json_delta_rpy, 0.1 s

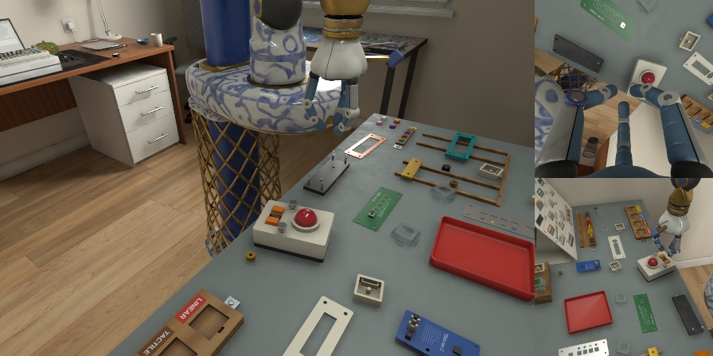R 346 -113 222, 0 0 -100, 28 -96 -1, 22, tips 0 -19 146, 16 9 146, -16 9 146. Base. Camera 709 -555 480, -65 52 -56, 63 78 -2

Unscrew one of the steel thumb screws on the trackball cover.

{"arm": {"position": {"x": -1.8, "y": -5.6, "z": -6.5}, "rotation": {"roll": -0.1, "pitch": 0.2, "yaw": -5.9}, "grip": 0.16}}
